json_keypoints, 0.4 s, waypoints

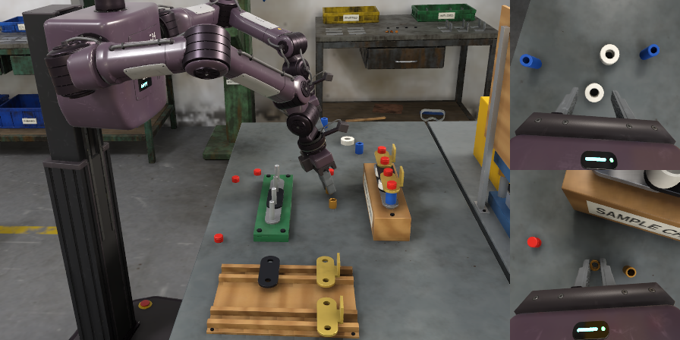R 584 58 26, 29 18 -94, 52 -85 0, 18. L 497 418 50, 31 14 -94, 41 -91 0, 62. Base. Camera 769 -1267 684, -25 87 -41, 96 26 -4
{"right": {"points": [548.8, 36.8, 139.0, 573.6, 74.6, 26.2, 593.4, 42.4, 26.1]}, "left": {"points": [459.8, 401.3, 162.5, 514.1, 380.4, 49.9, 480.9, 455.2, 49.7]}, "base": [0.0, 0.0, 0.000]}

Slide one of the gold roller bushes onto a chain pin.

{"right": {"points": [527.4, 14.4, 196.7, 557.4, 44.2, 83.9, 567.6, 26.8, 83.9]}, "left": {"points": [459.7, 401.3, 162.5, 514.0, 380.6, 49.9, 480.7, 455.3, 49.8]}}
